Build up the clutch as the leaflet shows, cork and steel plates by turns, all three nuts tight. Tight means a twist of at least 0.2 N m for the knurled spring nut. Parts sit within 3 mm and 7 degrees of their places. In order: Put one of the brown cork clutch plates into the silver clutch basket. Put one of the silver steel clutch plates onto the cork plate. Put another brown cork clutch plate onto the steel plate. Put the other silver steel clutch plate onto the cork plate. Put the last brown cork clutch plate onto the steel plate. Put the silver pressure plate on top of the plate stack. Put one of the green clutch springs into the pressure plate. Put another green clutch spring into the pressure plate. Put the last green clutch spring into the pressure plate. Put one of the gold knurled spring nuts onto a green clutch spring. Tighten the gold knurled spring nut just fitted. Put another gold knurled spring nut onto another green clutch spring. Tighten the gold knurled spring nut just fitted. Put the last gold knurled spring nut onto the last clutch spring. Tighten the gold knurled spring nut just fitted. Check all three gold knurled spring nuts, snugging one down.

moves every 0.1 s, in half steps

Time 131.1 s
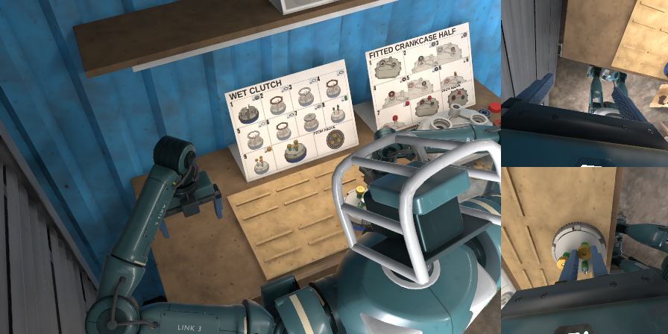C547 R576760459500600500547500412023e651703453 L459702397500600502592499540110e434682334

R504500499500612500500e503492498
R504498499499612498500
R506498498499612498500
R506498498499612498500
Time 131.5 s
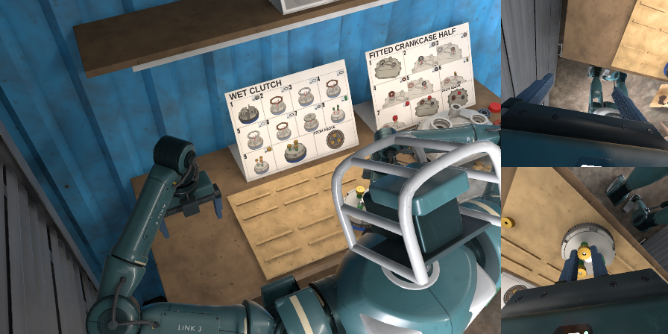C547 R576760459499600500465500406023e651702453 L459702397500600502592499540110e434682334

R506498498499610498500
R505498496499612498500
R505498496499612498500e500494500
R505498496499612498500
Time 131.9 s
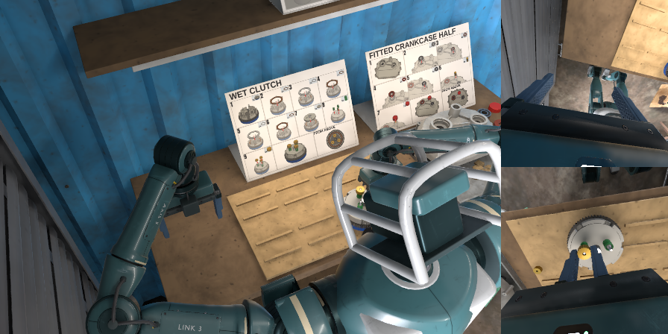C547 R576760459500600500407500463023e651702453 L459702397500600502592499540110e434682334

R505498496497610500500
R504498495498612501500
R502498496500612500500e502492499
R502498496500612500500
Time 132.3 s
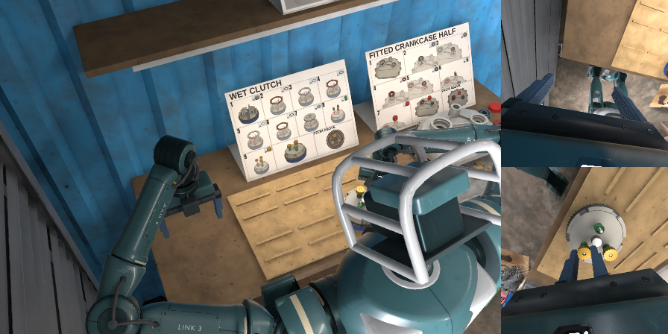C547 R576760459500600500410500543023e651702453 L459702397500600502592499540110e434682334

R502498496498610501500
R502498496498610501500
R500498497500606500500
R500498497500568500500
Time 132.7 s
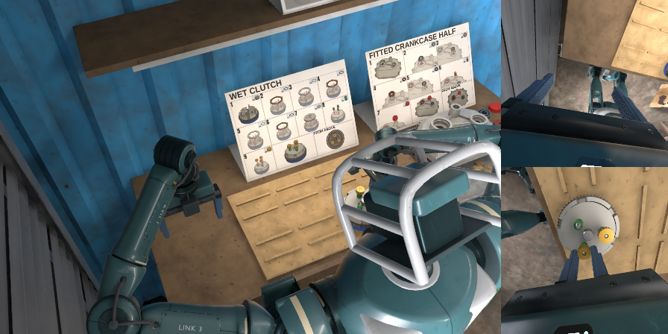C547 R576760459500600500469500595023e651702453 L459702397500600502592499540110e434683334

hold
hold
hold
R500498497500454500514e500496500
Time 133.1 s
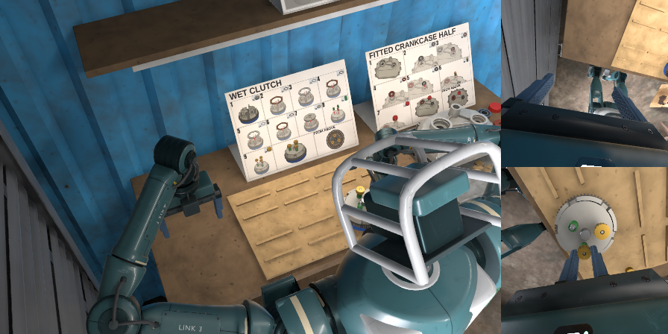C547 R576760459500600500480500598023e651702453 L459702397500600502592499540110e434683334

R500498497500408500508
R500500500500388500500
R500502500499386498500
R498498501500388500500e500496500
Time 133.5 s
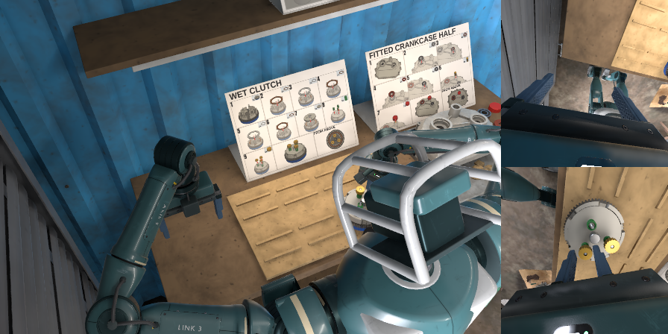C547 R576760459500600500418500558031e651703453 L459702397500600502592499540110e434682334

R500498500500388500500
R500500500500390500500
R500502500500388500500
R500500500500386500500e500500500
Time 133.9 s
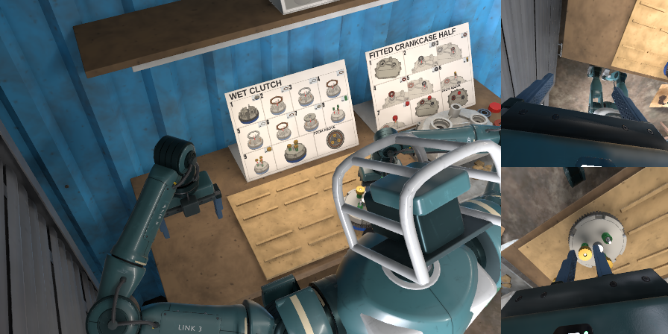C547 R576760459500600500401500489031e651703453 L459702397500600502592499540110e434682334

R500498500500388500500
R500500500500388500500
R500500500500388500500e504498499
R500500500500388500500
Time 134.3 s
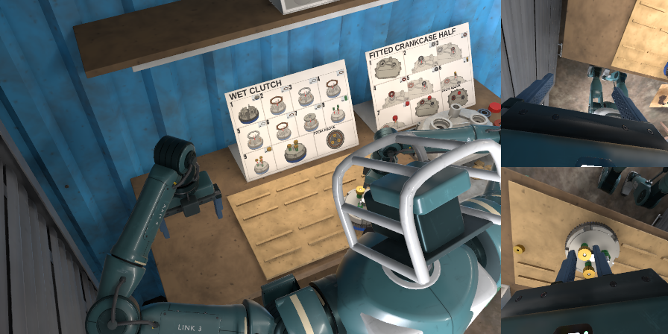C547 R576760459500600500451500413031e651702453 L459702397500600502592499540110e434682334

R500500500500388500500
R500502500500388500500
R501500502500390500500
R500500500500390500500e502494499
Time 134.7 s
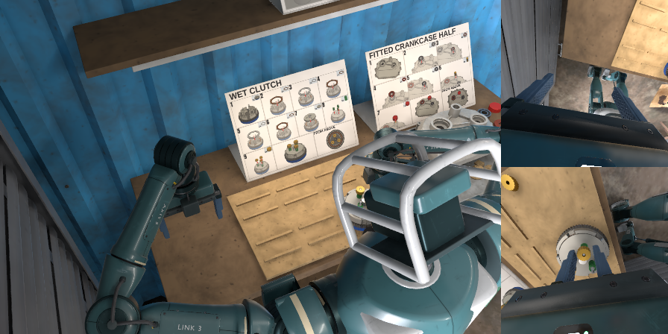C547 R576760459500600500531500405031e651703453 L459702397500600502592499540110e434682334

R500500500500388500500
R500498500500388500500
R500498500500388500500
R500500500500388500500
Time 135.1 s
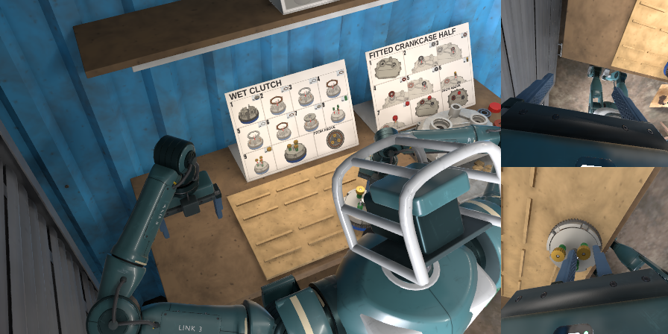C547 R576760459500600500587500450031e651703453 L459702397500600502592499540110e434682334

R500502500500390500500e500500500
R500502500500388500500
R500500500500386500500
R500500500499388498500
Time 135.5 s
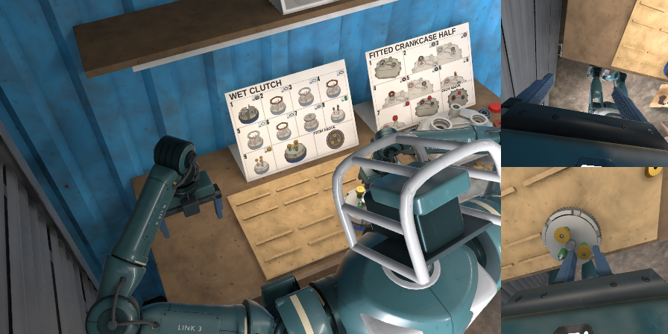C547 R576760459499600500595501531031e651704453 L459702397500600502592499540110e434682334

R500500500500390500500e500498500
R500500500500388500500
R500500500500394500500
R500500500500432500500
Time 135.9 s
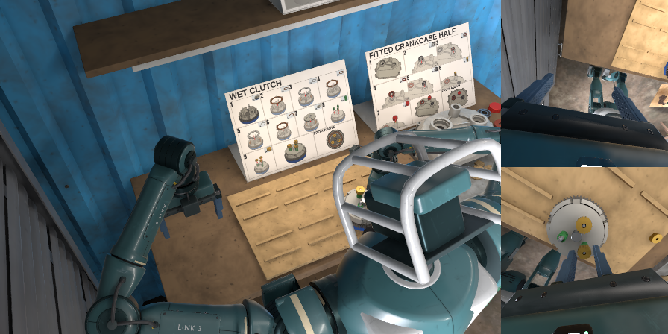C547 R576760459500600499534501594031e651704453 L459702397500600502592499540110e434682334

hold
hold
hold
R500500500500546500491
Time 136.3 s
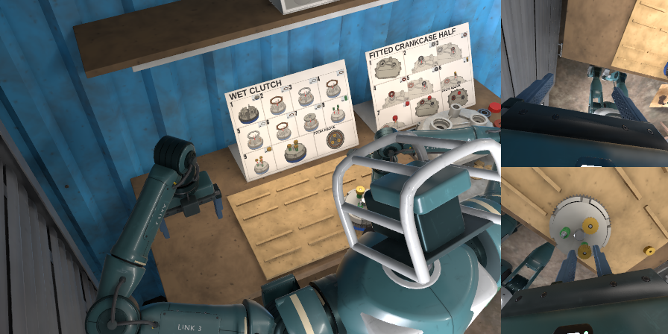C547 R576760459500600500524501597031e651704453 L459702397500600502592499540110e434682334

R500500500500592500500e497492500
R500500500500610500500
R500500500500612500491
R500500500500610500500
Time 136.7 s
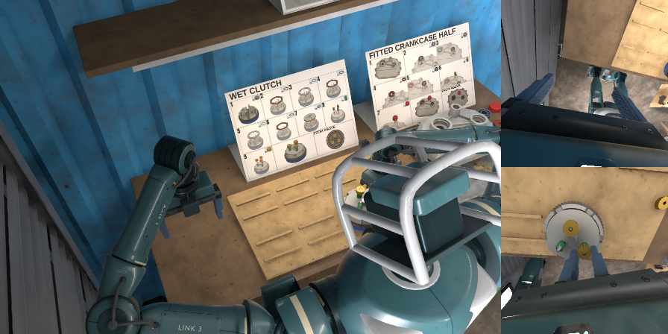C547 R576760458500600500577501564024e651703453 L459702397500600502592499540110e434682334

R501500502500612500500
R501500502500612500500e502492499
R501500502500614500500
R501500502500612500500
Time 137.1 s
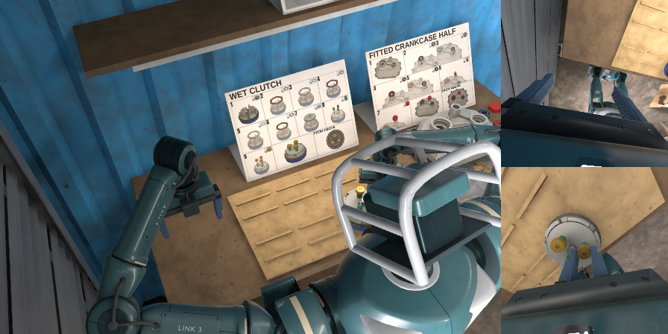C547 R576760458500600500597500475024e651703453 L459702397500600502592499540110e434683334

R504500502500612500500
R504500502500610500500
R504500502500614500500
R506500501500614500500e503492498
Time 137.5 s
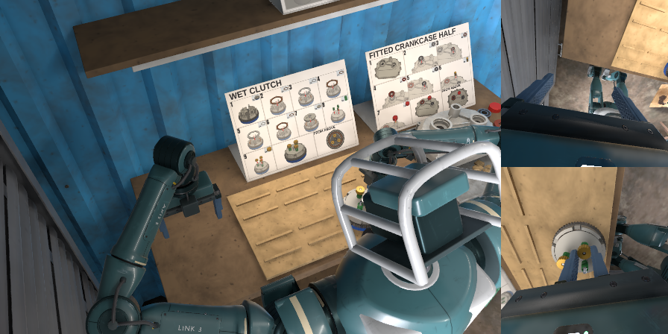C547 R576760459499600500547500412024e651703453 L459702397500600502592499540110e434683334

R506498501499614498500
R504498499499612498500
R506498498499612498500
R506498498499612498500
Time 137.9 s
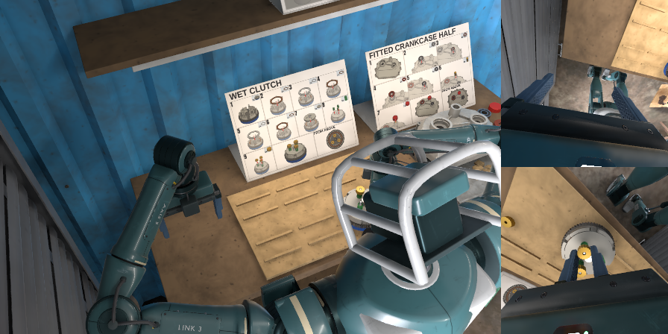C547 R576760459499600500466500406024e651703453 L459702397500600502592499540110e434682334

R506498498499612498500
R505498496499612498500e500492500
R505498496499612498500
R505498496497614500500
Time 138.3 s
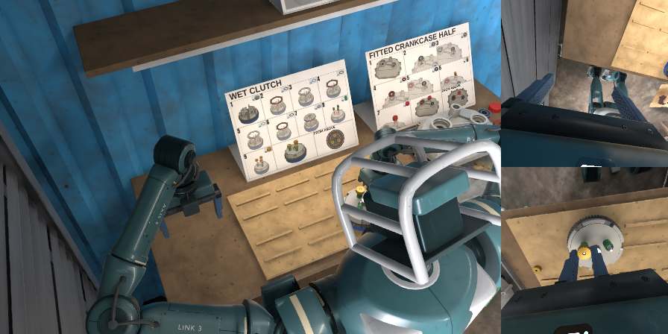C547 R576760459499600501408500461024e651702453 L459702397500600502592499540110e434682334

R504498495497614500500
R504498495497612500500
R502498496498610501500e502496499
R502498496500610500500
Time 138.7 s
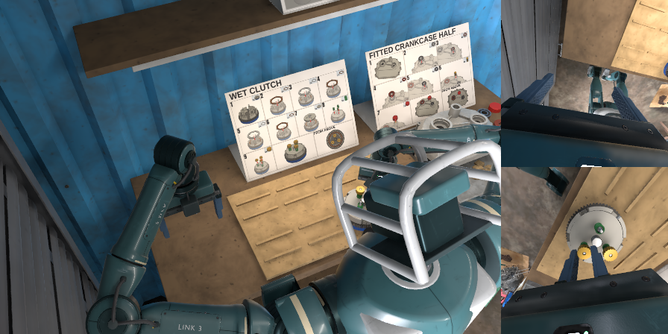C547 R576760459500600500410500543024e651702453 L459702397500600502592499540110e434682334

R502498496500612500500
R502498496498612501500e503496498
R500498497498604501500
R500500500500466500500
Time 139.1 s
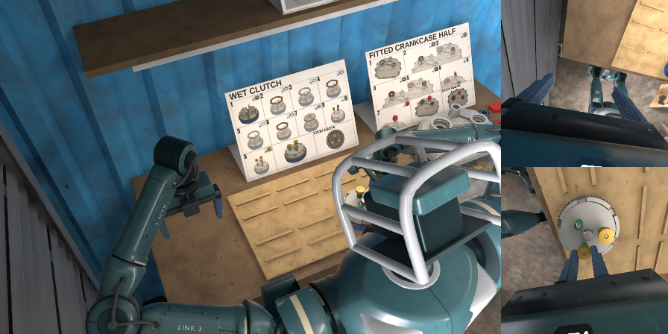C547 R576760459499600500468500595024e651702453 L459702397500600502592499540110e434682334

hold
R500500500502454499500
hold
hold
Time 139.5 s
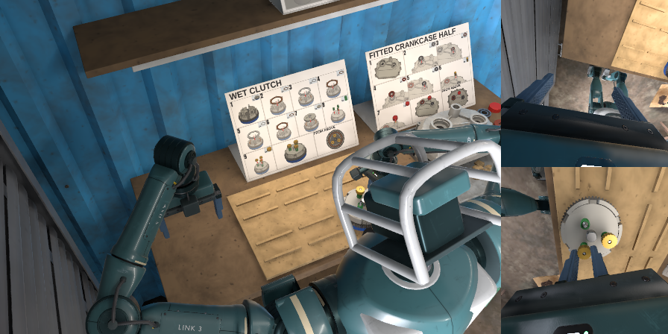C547 R576760459500600500439500579023e651702453 L459702397500600502592499540110e434682334

R500500500500500500515
R500500500500500500510
hold
hold
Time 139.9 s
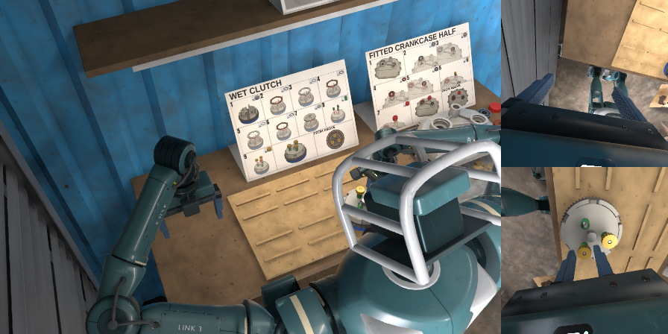C547 R576760459500600500439500579033e651702453 L459702397500600502592499540110e434682334

hold
hold
R500482500500496500500
R501464502500488500500
R507464510500466500500
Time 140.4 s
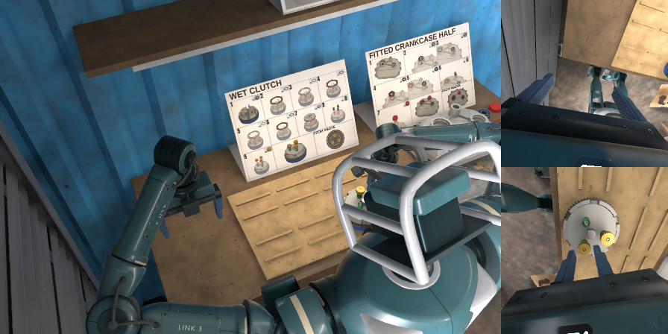C547 R576755459500600501433499575033e651701453 L459702397500600502592499540110e434682334

R514476519500442500500
R525492529500424500500
R531502537500416500500
R535510543500412497500
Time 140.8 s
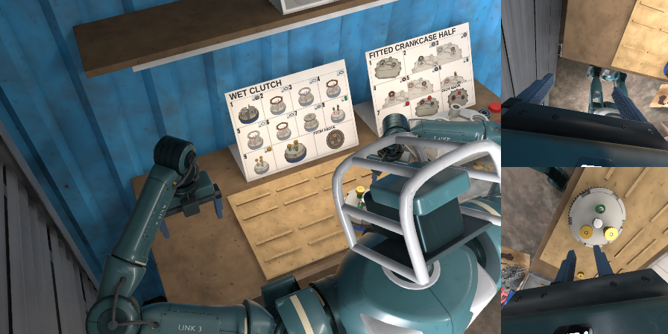C547 R581753465499600500406499535033e655701451 L459702397500600502592499540110e434682334

R537516545500410497500
R538522547500410500500e518504487
R539524548500410500500
R540524550500412500500
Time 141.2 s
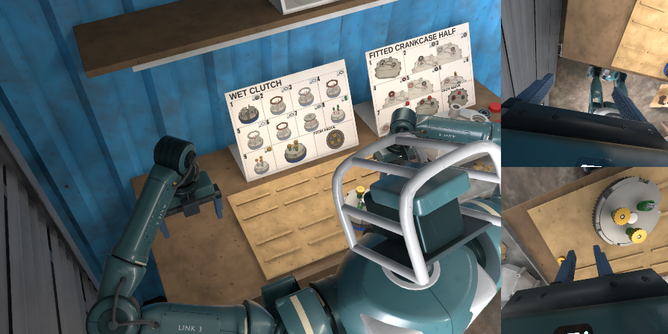C547 R590758476500600500408500462033e659703448 L459702397500600502592499540110e434682334

R540530550500410500500
R539530548500410500500
R538530547502410499500
R537530545502410499500e505504496
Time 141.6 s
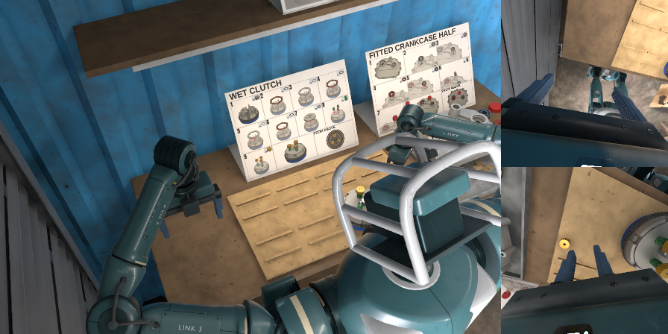C547 R599765487500600500451500413033e661706446 L459702397500600502592499540110e434682334

R534532542500412500500e502502499
R529530538500416500500
R524528532500422500500
R516518521500438500500
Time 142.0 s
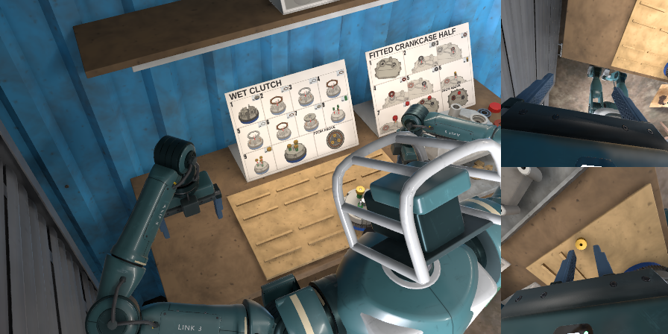C547 R604771494500600500503500400033e661707446 L459702397500600502592499540110e434682334

R508510511500456500500
R504506505502476499500
hold
hold
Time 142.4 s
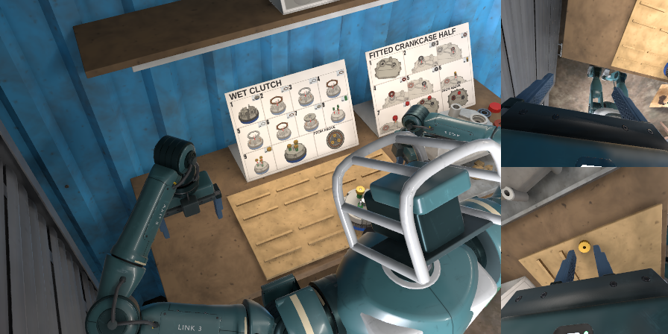C547 R605772495500600500523500403033e661707446 L459702397500600502592499540110e434682334

hold
hold
R500500500
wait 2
R500510500498500501500
R500518500
R498526501
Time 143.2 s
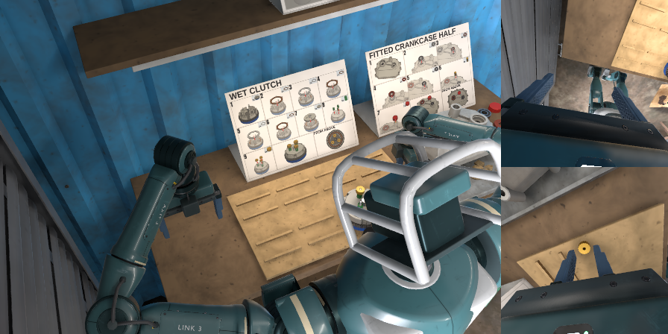C547 R605774495500600500523500403033e661708447 L459702397500600502592499540110e434682334

R498530501
R499526498
R500520500
hold
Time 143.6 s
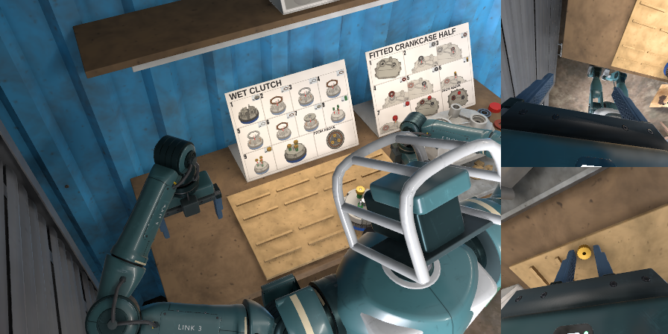C547 R605780495500600500523500403033e660710447 L459702397500600502592499540110e434682334

hold
hold
R500500500500500500491
hold
